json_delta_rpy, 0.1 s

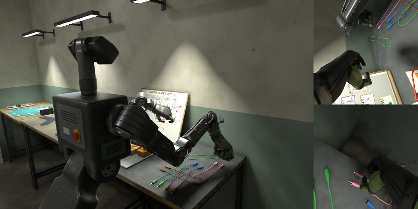R 567 -294 48, 1 15 -99, -9 -98 -15, 12, tips 17 28 107, 17 66 107, 7 43 74, -10 41 67, -21 39 60. L 538 46 193, 61 20 -77, -33 95 -1, 12, tips 17 -28 107, 17 -66 108, 6 -43 74, -10 -40 67, -22 -39 59. Base. Camera -388 -733 564, 72 66 -21, 67 -74 -4

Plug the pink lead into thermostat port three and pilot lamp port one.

{"right": {"position": {"x": -0.6, "y": 0.5, "z": -1.3}, "grip": 0.13}, "left": {"grip": 0.13}}
